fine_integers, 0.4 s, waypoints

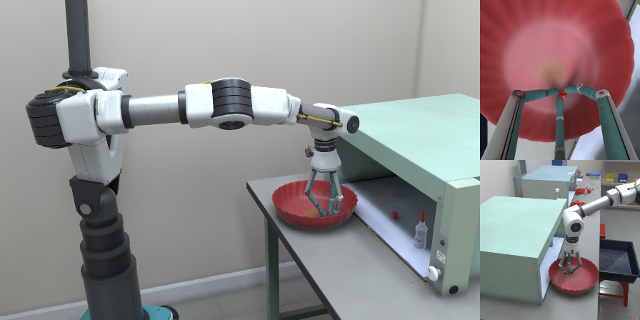R 644 159 15, 6 0 -100, 98 19 5, 14, tips 0 -9 199, 14 9 199, -13 7 200. Camera 676 -1101 685, -21 91 -37, 98 21 -4
64426,15876,1544,19716,23873,525,1448,0,-926,19879,1427,852,19935,-1312,737,19959

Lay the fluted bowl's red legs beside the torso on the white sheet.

64451,15840,1240,19696,23856,524,0,0,-521,19795,778,420,19731,-584,331,19750
